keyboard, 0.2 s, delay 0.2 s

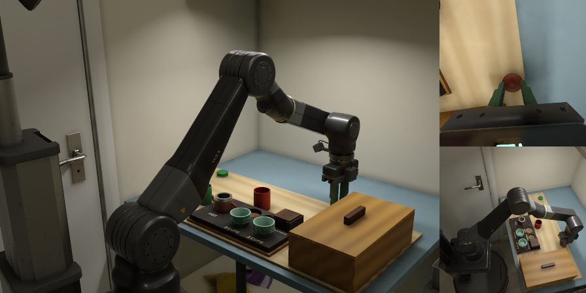R 330 599 1267, 0 100 0, 75 0 66, 34. Base. Camera 641, -1 32 95, 100 3 0

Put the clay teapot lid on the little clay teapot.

> f2 x34
